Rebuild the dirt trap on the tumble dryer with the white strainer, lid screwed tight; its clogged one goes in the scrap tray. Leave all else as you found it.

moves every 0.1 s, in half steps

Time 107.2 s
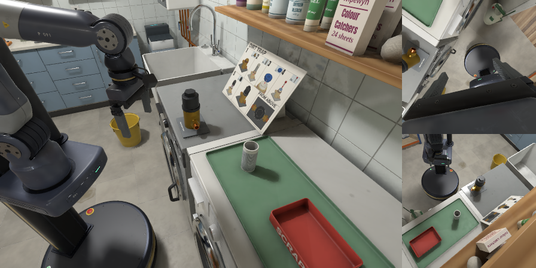C539 R452588374500600501473501404110e371507373

hold
B505500500
B517499500
R502500498 B532498500
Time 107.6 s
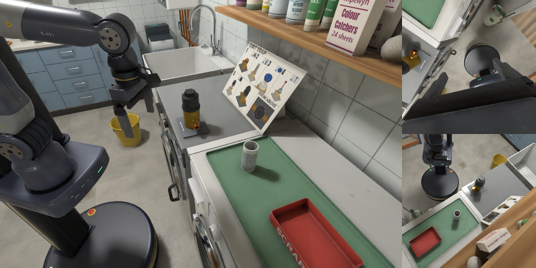C539 R456588373501600500473501404110e374507372

B544498500
B551498499
B552498499
B548498500
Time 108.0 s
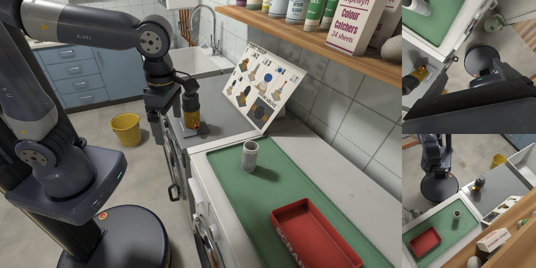C539 R478588365500600501472501404110e394507366

B536498500
R496498500 B522499500
hold
hold
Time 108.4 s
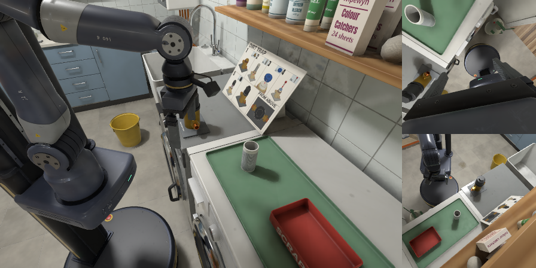C539 R485588363500600501472501404110e404507362

hold
hold
R501500512500510500500
R498500530498520500500
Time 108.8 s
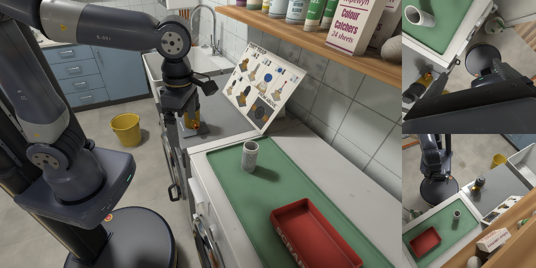C539 R485588365500600500467500406110e404507362

R499504554498534500500
R500506574500546500500
R501506588500556500500
R501506592502560498500
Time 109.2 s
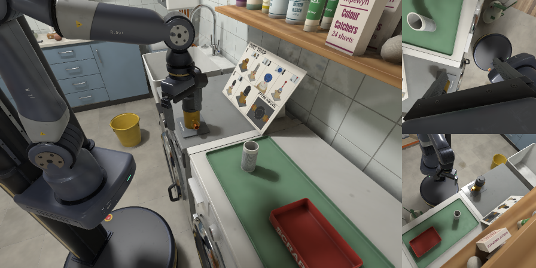C539 R485589382500600499435499424110e406508364

R499506596502562498500
R499506596502562500500
R499508596502562500500
R499508594500562500500
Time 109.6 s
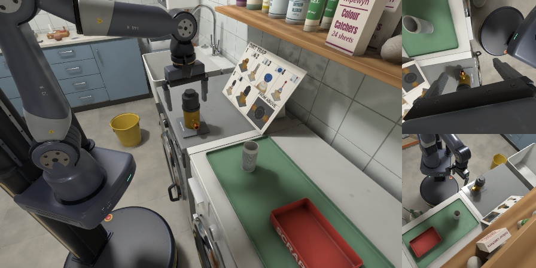C539 R485591404500600499408500462110e411509369

R501506594500562500500
R501506596502562498500
R501506596502562498500
R499506596502562500500
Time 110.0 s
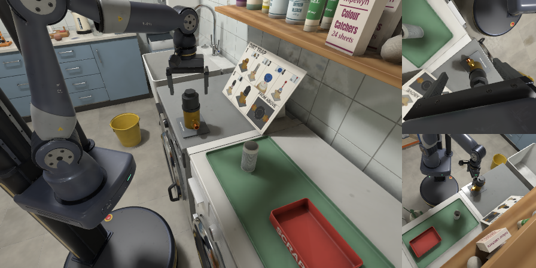C539 R486592425500600499400500508110e418511378

R501506596502562500500
R501508592502560498500
R498512580502552498500
R499516560502540500500
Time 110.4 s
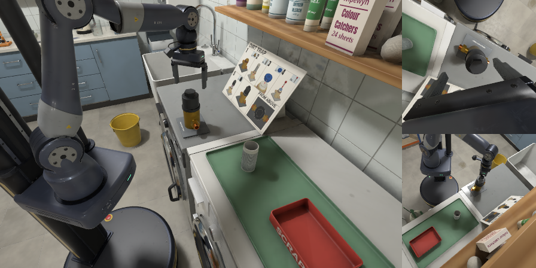C539 R485595444500600500412500548110e424516388

R500522536502526500500
R499526516502512500500
R498516502
R498504498500500500500
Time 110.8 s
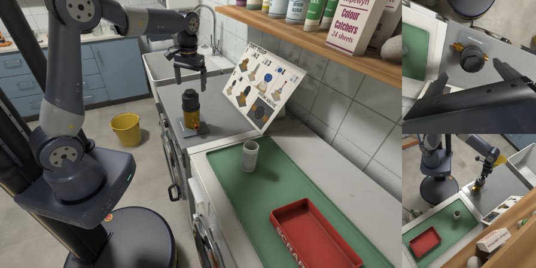C539 R486599448500600500417500555110e426518392

hold
hold
R500500498
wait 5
R498496498
hold
R498498498
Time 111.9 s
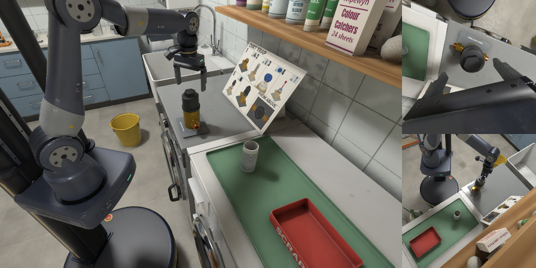C539 R486599448500600500417500555110e426518392

hold
hold
R494512502500498500480
R492526506
R492538506500498500500
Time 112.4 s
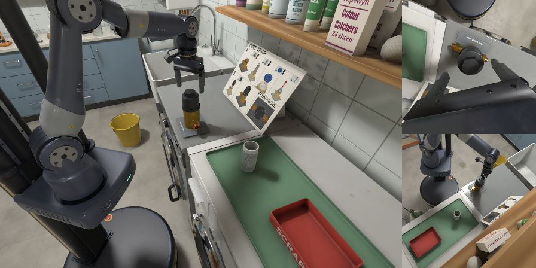C539 R485603449500600500416500555097e427518393

R494548502
R496552500
R496552498
R498542498
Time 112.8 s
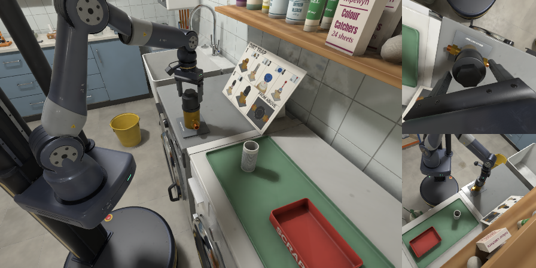C539 R484615450499600500416500554090e429520396

R498532498
R500518498
hold
hold
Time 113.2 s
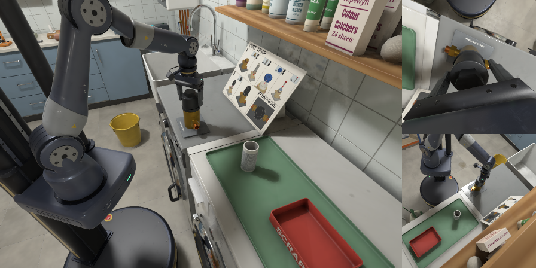C539 R484618450500600500416500554090e430522397

R498498498500500500460
R498498498500500500460
R498498498500500500460
R500498498500500500460
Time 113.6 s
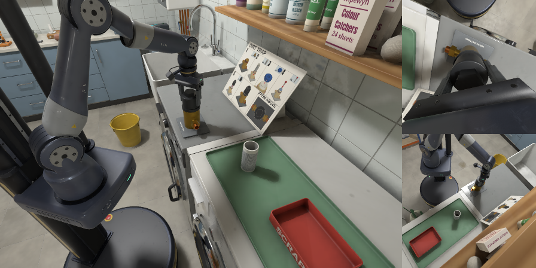C539 R484618450499600500416500554071e430521397

R500498498500500500460
R500498498500500500490
R500498498500500500490
R500498498500500500490
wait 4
R500498498500450500500
R500498500500400500500
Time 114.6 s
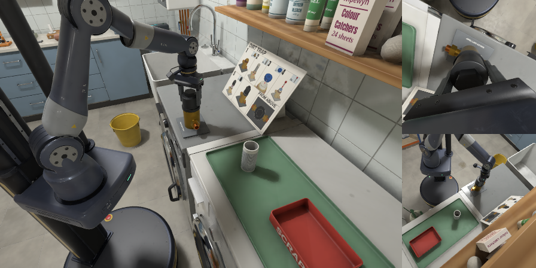C539 R484618450500600500409500541071e430522397

R500498500500382500500
R498498500500380500500
R498498500500384502500
R498498498500382502500
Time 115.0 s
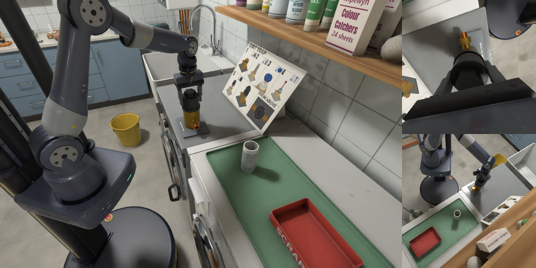C539 R484618450500600500411500455071e430521397

R498496498500382502500
R498496498500384502500
R498496498498382502500
R496496498498384502500
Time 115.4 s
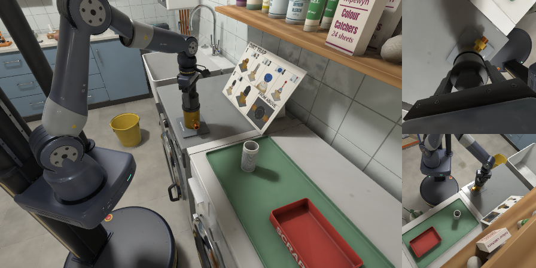C539 R484618450501600501480501402071e430521396

R496496498498382502500
R496496498498382502500
R496496496498384502500
R498496496498382500500
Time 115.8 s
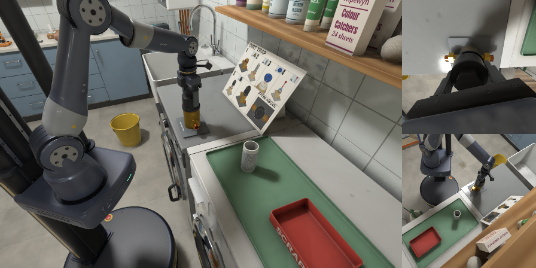C539 R484618450500600501564501423071e430521396

R498496496498382500500
R498496496496382500500
R498496496498384500500
R498496496498384500500
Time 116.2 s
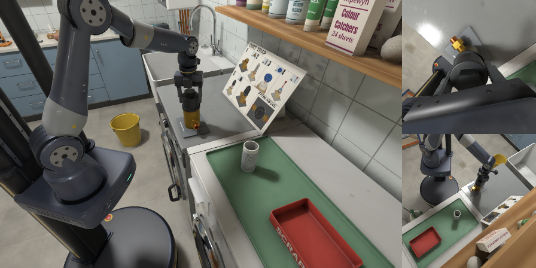C539 R484618450500600501600500502071e430521396

R498496496498382500500
R500496496498382500500
R500496496498384500500
R500496496498384500500
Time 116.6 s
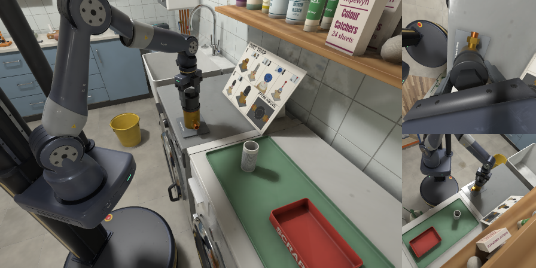C539 R484617450500600501561500579071e430521396

R500496496498382500500
R500494496500382500500
R500494498500382500500
R500494498500390500500
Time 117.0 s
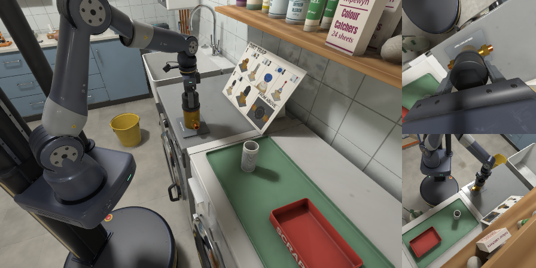C539 R484617450500600500476500597071e430521396

R500494498500434500500
R500496498500478500500
hold
hold
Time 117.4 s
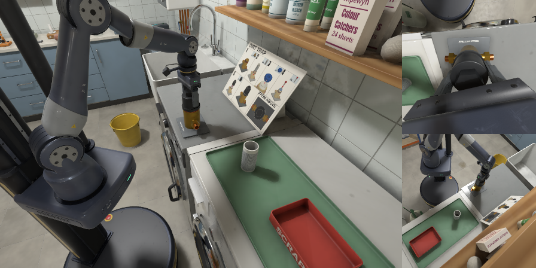C539 R484617450500600500448500585071e430521396

R500498498
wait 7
R500498498500500500510
R500498498500500500509
hold
R498500498
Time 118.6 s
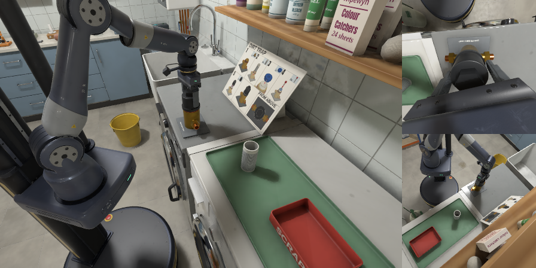C539 R484617450500600500448500585080e430521396

hold
R498500498500532500500
R498498498500580498500
R500498498500608498500
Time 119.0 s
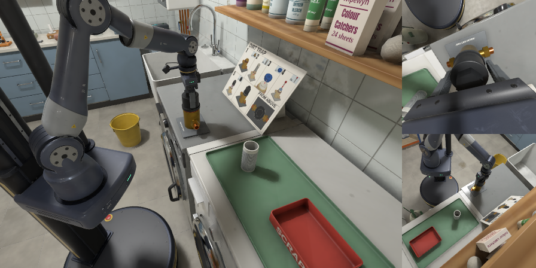C539 R484617450500600500485500599080e430521396

R500498498500616500500
R500500498500618500500
R498498498500618500500
R498498498500616500500
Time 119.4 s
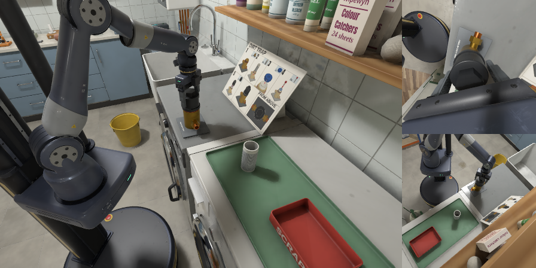C539 R484617450500600500568500574080e430521396

R500498498500616498500
R500500500500618498500
R498498500500618500500
R498498498502616500500
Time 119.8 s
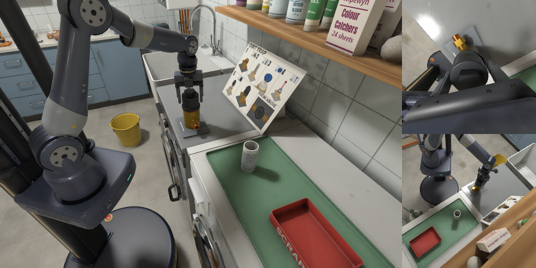C539 R484617450500600500600500493080e430521397

R500498498502618498500
R498498498500616500500
R498500498500618500500
R500500498500618500500
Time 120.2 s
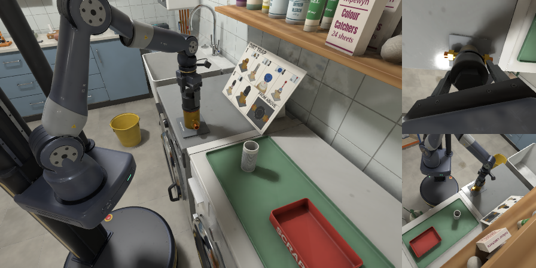C539 R484617450500600500556500417080e430521397

R500498498500616500500
R498498498500616498500
R498498498500616498500
R498498498502616498500
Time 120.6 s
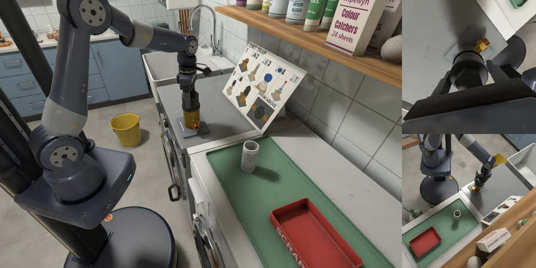C539 R484617450500600500471500404080e430521397

R500500498502618500500
R500498498500616500500
R500498498500616500500
R498498498500618498500
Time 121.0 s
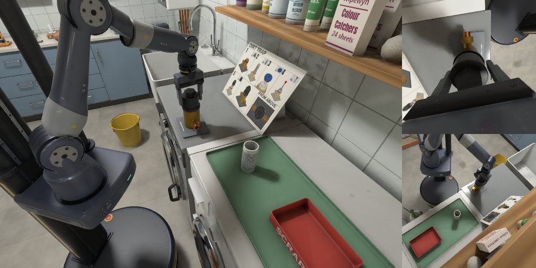C539 R484617450500600500407500462080e430521397

R498498498500618498500
R498500500502618498500
R500500498502618498460
R500498498500586500460
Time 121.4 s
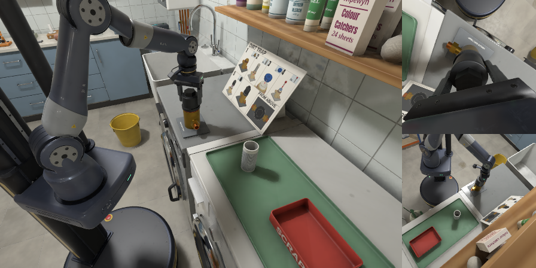C539 R484617450500600500412500547072e430521396

R498498498500536500460
R498498498500508500490
R500498498500500500490
R500498498500468500490
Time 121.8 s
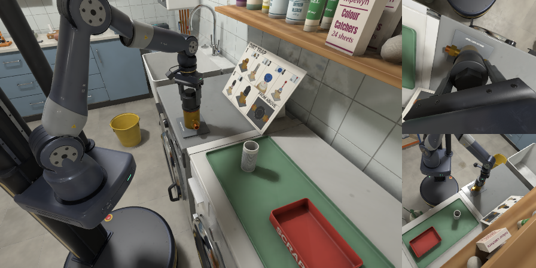C539 R484617450500600500414500551071e430521396

R500498498500420500500
R498498498500392500500
R498498498500384500500
R498498498500384502500
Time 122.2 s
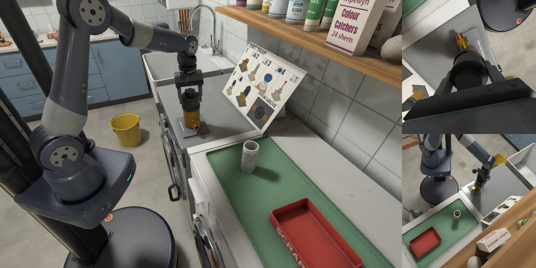C539 R484617450500600500404500473071e430521396

R498498498500384502500
R498496498498384502500
R498496498498382502500
R498496498498384502500
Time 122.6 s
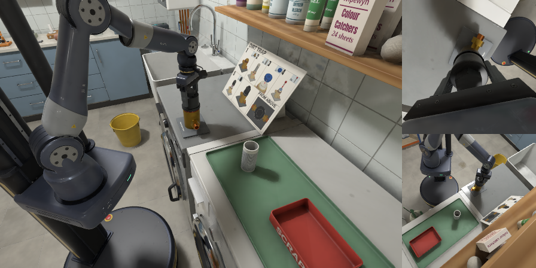C539 R484617450500600501461501408071e430521396

R498496498498384502500
R498496498498382502500
R498496498498382500500
R498496498498384500500
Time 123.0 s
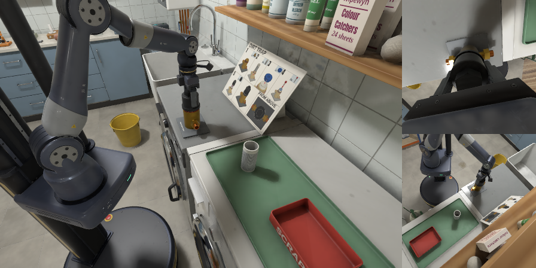C539 R484617450500600501548501412071e430521396

R498496498498384500500
R498496496498384500500
R498496496498382500500
R498496496498382500500
